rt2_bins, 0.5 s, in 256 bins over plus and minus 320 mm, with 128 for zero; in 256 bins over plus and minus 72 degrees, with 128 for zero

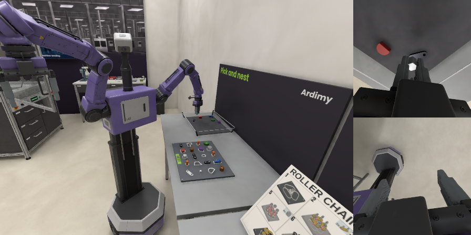R 349 -472 1369, 0 0 -100, 0 -100 0, 94. L 131 645 971, 0 1 -100, 2 -100 -1, 16. Base. Camera 996 -501 1515, -65 65 -39, 70 71 1

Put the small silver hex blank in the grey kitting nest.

0 128 128 128 128 128 128 0 169 89 128 128 128 125 255 128 128 128
